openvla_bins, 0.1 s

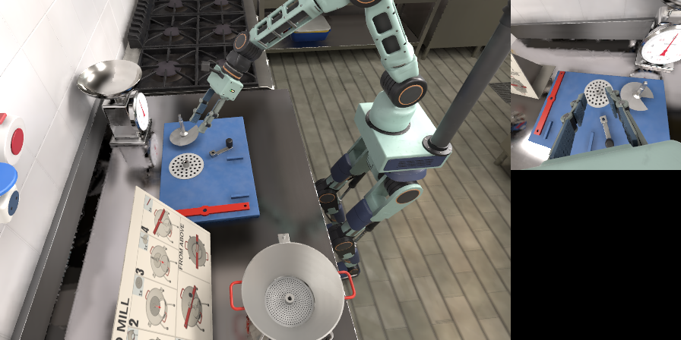R -181 -157 1041, -57 74 35, -52 -66 55, 45. Base. Camera 881, 1 -64 -77

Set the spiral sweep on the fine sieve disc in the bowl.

120 116 140 127 129 130 83 128 128 128
